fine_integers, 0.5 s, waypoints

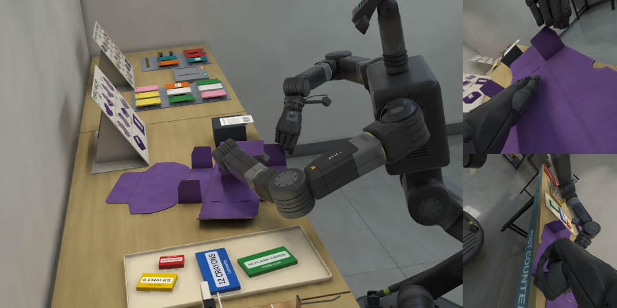R 364 -132 841, 21 9 -97, 1 100 9, 0, tips 17 39 106, 19 51 108, 6 43 69, -10 42 60, -22 40 55. L 519 -6 772, 4 -12 -99, -6 99 -12, 33, tips 56 -104 74, 27 -146 94, 5 -157 97, -18 -147 96, -40 -123 85. Base. Camera 259 1755 1643, 14 -91 -38, -99 -12 -8
36375,-13238,84104,347,29296,1304,0,1734,3922,10614,1924,5093,10756,637,4337,6884,-967,4162,6037,-2171,4026,5524,51946,-624,77204,-993,31030,-1900,3265,5573,-10379,7406,2711,-14564,9432,490,-15724,9667,-1775,-14675,9564,-4006,-12309,8493,0,0,0

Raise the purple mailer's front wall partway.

36452,-13258,84045,355,29298,1324,0,1758,4123,10516,1957,4940,10693,627,4328,6928,-970,4170,6011,-2121,3924,5659,51801,-491,76224,-1154,31117,-1411,1826,5601,-10354,7437,2688,-14360,9689,363,-15069,10447,-1781,-14276,9895,-4014,-12316,8483,2,0,-6
